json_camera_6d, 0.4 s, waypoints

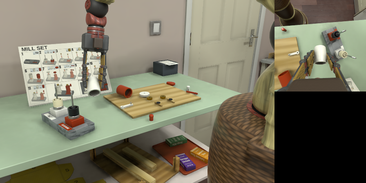R -167 -34 878, -7 99 11, -90 -1 -43, 46. Camera 1253, -2 -94 -33
{"arm": {"position": [-0.167, -0.034, 0.878], "rotation": [0.428, 0.134, -0.894, -0.901, -0.013, -0.434], "gripper": 0.046}}

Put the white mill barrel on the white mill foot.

{"arm": {"position": [-0.220, -0.073, 0.842], "rotation": [0.493, 0.537, -0.684, -0.830, 0.054, -0.556], "gripper": 0.043}}
